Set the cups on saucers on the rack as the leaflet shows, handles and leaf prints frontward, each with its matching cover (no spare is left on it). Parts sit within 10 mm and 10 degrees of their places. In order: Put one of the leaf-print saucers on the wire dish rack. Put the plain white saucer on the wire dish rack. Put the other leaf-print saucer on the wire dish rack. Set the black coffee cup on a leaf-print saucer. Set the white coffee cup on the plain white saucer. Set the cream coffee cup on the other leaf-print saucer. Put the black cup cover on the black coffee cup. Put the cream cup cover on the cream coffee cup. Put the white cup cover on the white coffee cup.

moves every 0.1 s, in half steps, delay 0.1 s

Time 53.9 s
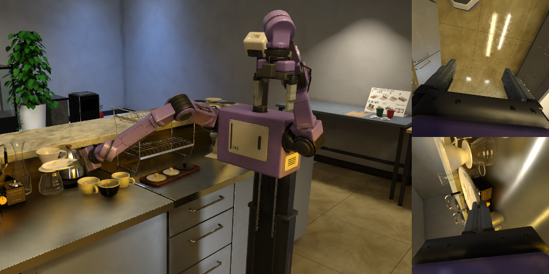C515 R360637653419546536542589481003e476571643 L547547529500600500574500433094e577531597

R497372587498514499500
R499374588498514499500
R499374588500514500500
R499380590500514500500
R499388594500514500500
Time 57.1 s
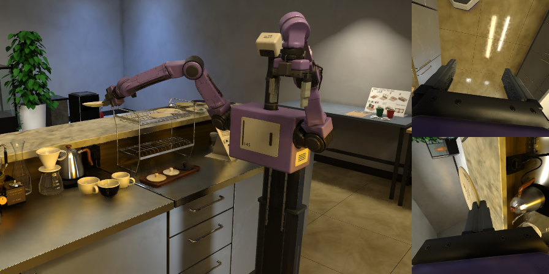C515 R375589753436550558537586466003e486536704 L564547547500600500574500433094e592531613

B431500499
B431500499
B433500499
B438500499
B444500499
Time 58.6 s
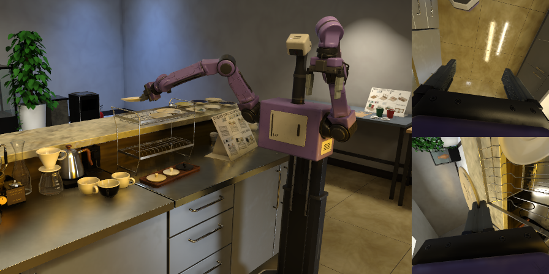C515 R413589796437550559537586466003e527536749 L600548589500600500574500432094e631531657

hold
hold
hold
R499512496
R501528496
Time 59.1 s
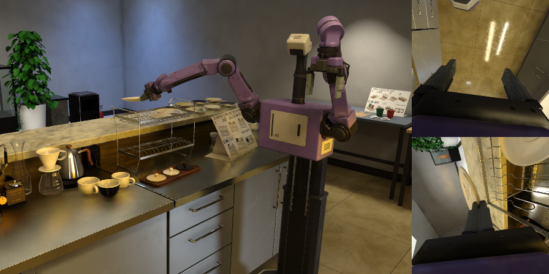C515 R413589796436550558537586466003e527536749 L601547589500600500574500432094e632531657

R504558495502500501500
R502580492
R501582490
R499566489
R500540494
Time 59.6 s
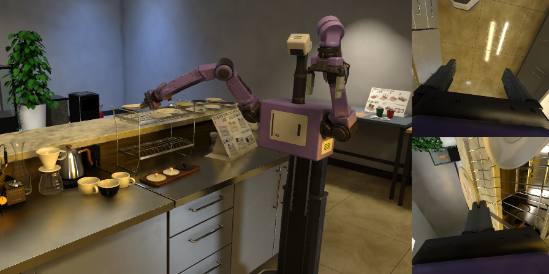C515 R413601795436550559537587466003e523540742 L601547589500600500574500432094e632531657

hold
hold
hold
hold
hold
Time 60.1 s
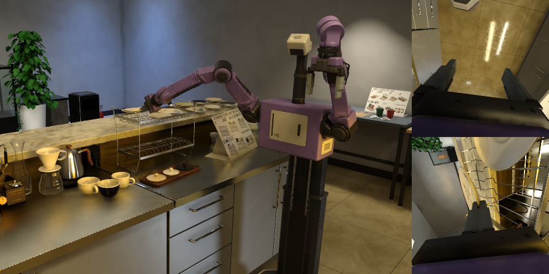C515 R413605795436550559537586466003e521543739 L601547589500600500574500432094e631531657

hold
hold
R502504501502502501500
R502512501
R502526501
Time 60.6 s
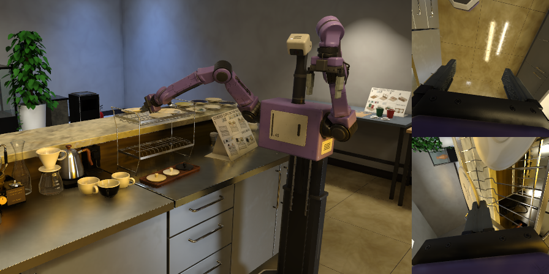C515 R413606795437550559537586466003e521543739 L601547589500600500574500432094e631531657

R502536501
R499540502
R497536503
R497528503
R497518503
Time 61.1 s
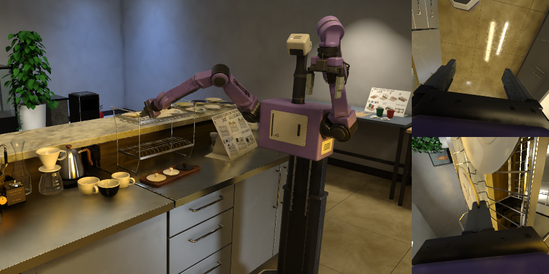C515 R413612795437550560537587466003e518547736 L601547589500600500574500432094e632531657

hold
hold
hold
R500500500
hold
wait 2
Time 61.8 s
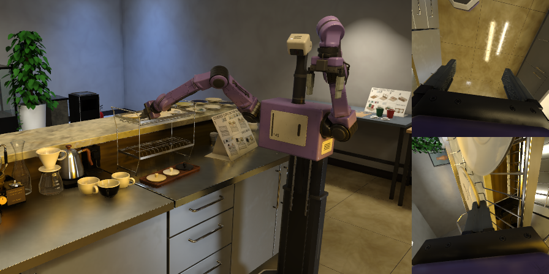C515 R413614795437550560537587466003e517549734 L601547589500600500574500432094e632531657

hold
R499500502
hold
hold
R499500502500500500531
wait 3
R503498497
R506496494
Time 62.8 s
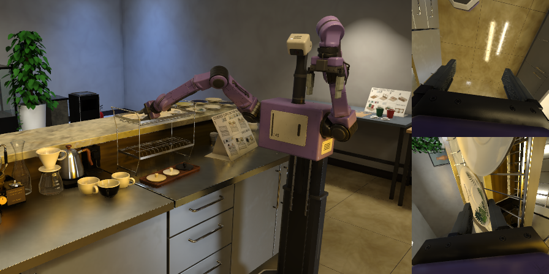C515 R412614796437550560537587466034e517549735 L601547589500600500574500432094e631531657

R515486486
R523470480
R529446474501500498500
R531416468
R533404462502502494500
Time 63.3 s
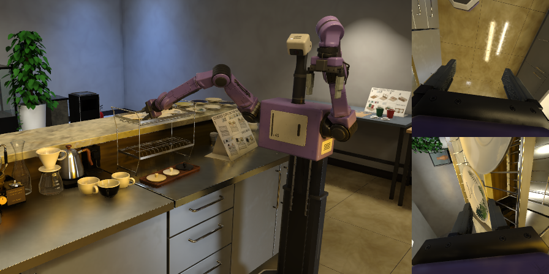C515 R415611793437550560537587466034e521546733 L601547589500600500574500432094e631531657

R534410452506502487500
R532432439512504476500e543458530
R532460424517504467500e523478520
R530480411517506459497e508492509
R532492405516506455500
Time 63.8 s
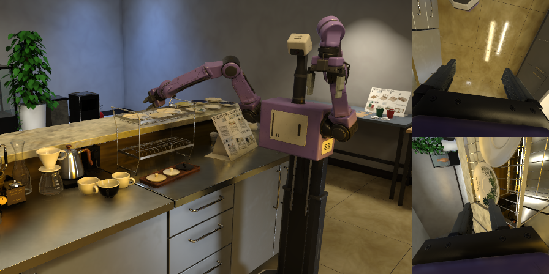C515 R422595783443552563545584470034e531537739 L602547589500600500574500432094e631531657

R533496401515504452500
R535498402513504452500
R535498402511502453500
R533498401509502452500
R533500401504500453497
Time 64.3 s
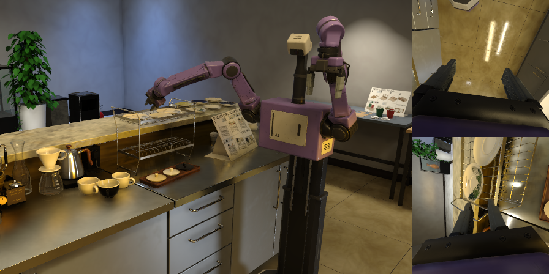C515 R428594764462560570567570477031e529538737 L601547589500600500574500432094e631531657

R532500399502500453500
R534500400500500454500
R534498400497500455500
R534498400496498455500
R532498399493496456500
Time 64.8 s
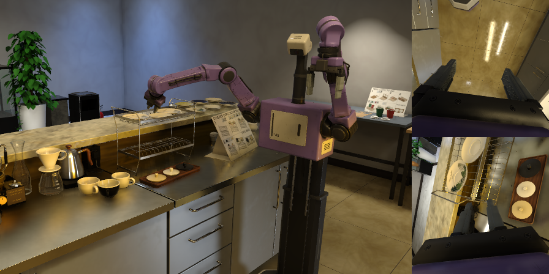C515 R434593745481567571585547478028e524544732 L601547589500600500574500432094e631531657

R531500403492496460500
R528500410491496463497
R523500428491496470497
R517500447492498479500
R510500468494498486500
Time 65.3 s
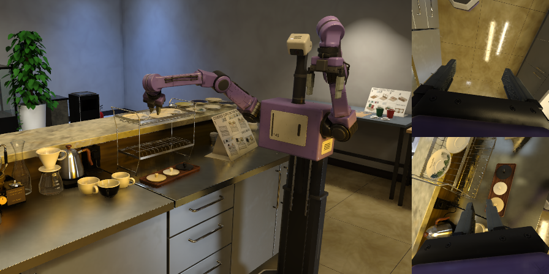C515 R440593727498574568595522479025e516555727 L601547589500600500574500432094e631531657

hold
hold
hold
hold
hold
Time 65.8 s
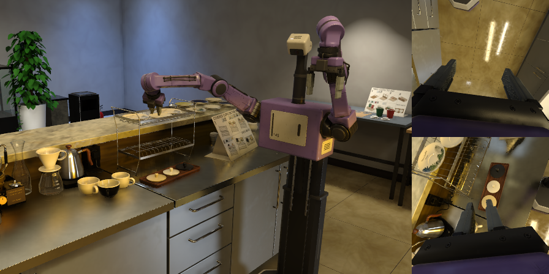C515 R442593723502575566596516479025e514559726 L601547589500600500574500432094e631531657

B503500500
B511500500
B523500500
R495504494 B536500500
B546500500
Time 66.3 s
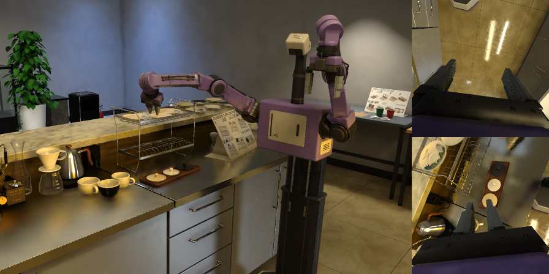C515 R438592719502576565596516479025e511559723 L598547586499600499574500432094e628531654

B555500500
B561500501
B565500501
B565500500
B563500500
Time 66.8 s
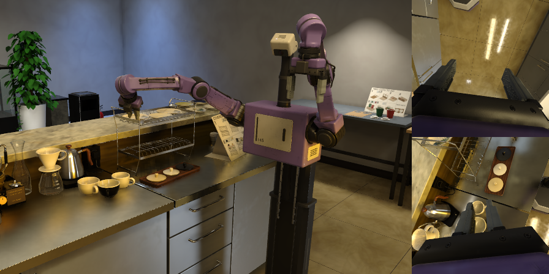C515 R417593695502575566597516479025e492559702 L577547562500600500574500432094e609531633

B559500500
B552500500
B542500500
B531500501
B519500500
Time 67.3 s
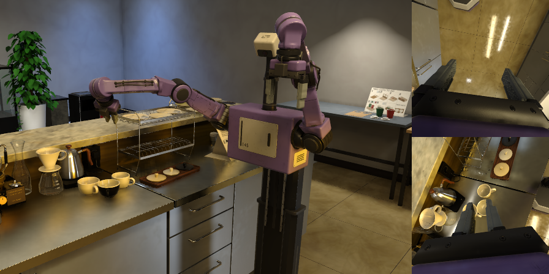C515 R398594674502575566597515479025e472559681 L557548541500600500574500433094e590531611

hold
hold
hold
hold
hold
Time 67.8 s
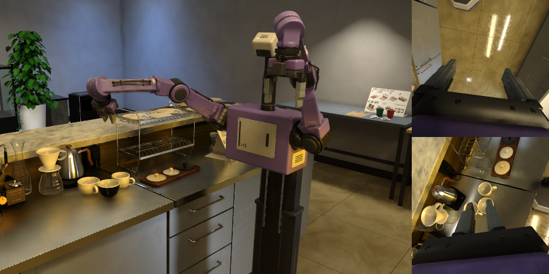C515 R397593674502576565596516479025e469559677 L557547540500600500574500432094e586531608

hold
hold
hold
hold
hold
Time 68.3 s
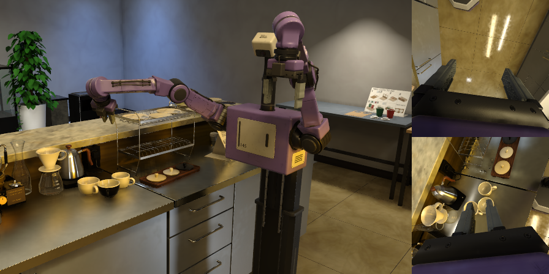C515 R397593673502575566597516479025e469559677 L556547540500600500574500432094e586531608

hold
hold
R499512502
R501526509
R503556516
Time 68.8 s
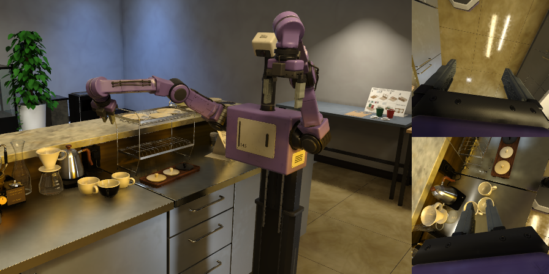C515 R396594673502575566597516479025e469559677 L556547540500600500574500432094e586531608

R505582525
R505608529
R504620533
R504628533
R506630535
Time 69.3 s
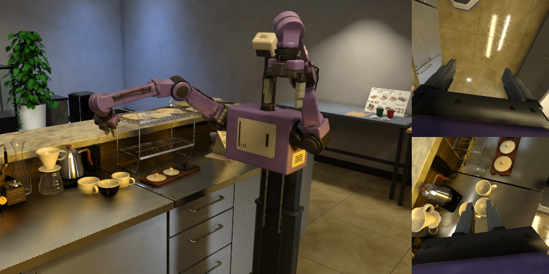C515 R397609677502575566596516479025e471556677 L556547540500600500574500432094e586531608

R506632535
R506632535
R506632535
R506632535
R506632535
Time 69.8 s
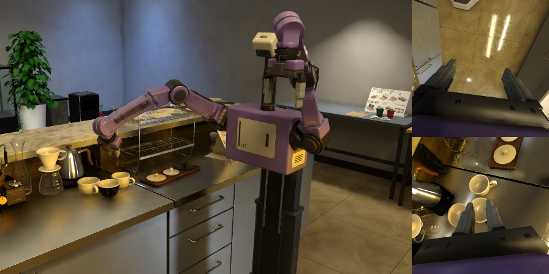C515 R398635684502575566597516479025e468560677 L556547540500600500574500432094e586531608

R506630533
R505622531
R506612527
R504592520
R503568511
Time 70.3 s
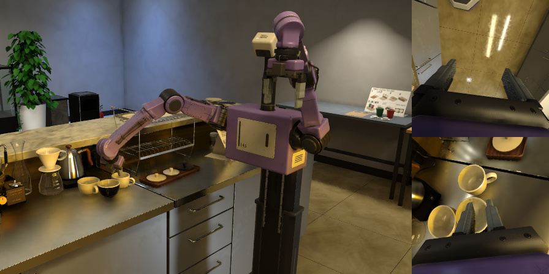C515 R399661691502575566597515479025e463570675 L556547540500600500574500432094e586531608

R501540504
hold
hold
hold
hold
R501510503
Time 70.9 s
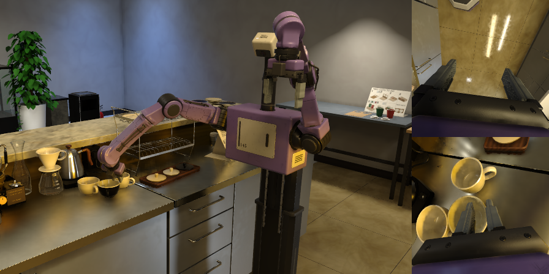C515 R399668692502575566597516479025e462575675 L556547540500600500574500432094e586531608

R501522503
R501536503497500501500
R501542503
R501544503
R500542500
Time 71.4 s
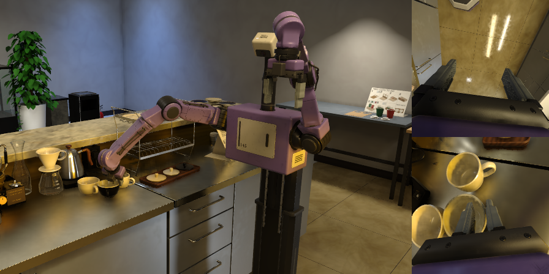C515 R399673692502576565596516479025e461578675 L556547540500600500574500432094e586531608

R500534500
R500524500
hold
hold
hold
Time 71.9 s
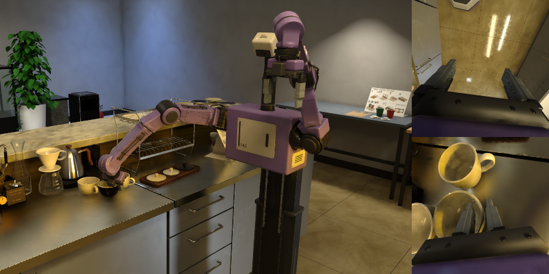C515 R399679693502576565596516479025e460582674 L556547540500600500574500432094e586531608

R500500500500500500475
hold
R500500500
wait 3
R500486500
R500470500
